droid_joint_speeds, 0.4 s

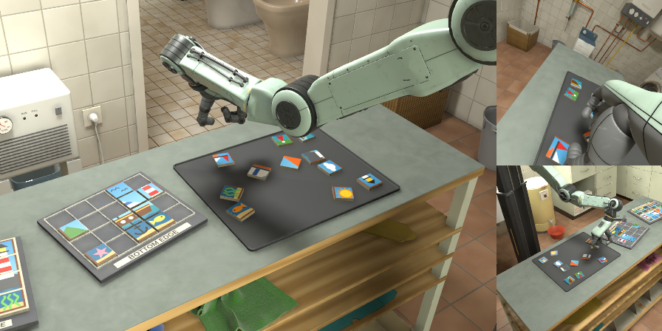R joints 10 44 52 -37 -106 113, 687 -236 119, 10 -8 -99, -61 -79 0, 30, tips 22 22 129, 22 90 131, 8 52 90, -13 48 79. Torso joints 718. Base. Camera -22 860 891, 41 -71 -57, -85 -52 4

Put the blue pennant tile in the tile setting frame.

[0.00, 0.00, -0.04, 0.01, 0.03, 0.02, 0.74, 0.000, 0.000, 0.000, 0.000, 0.000, 0.000, 0.000, 0.000, 0.000, 0.000, 0.000, 0.000, -0.084, 0.000, 0.000, 0.000]
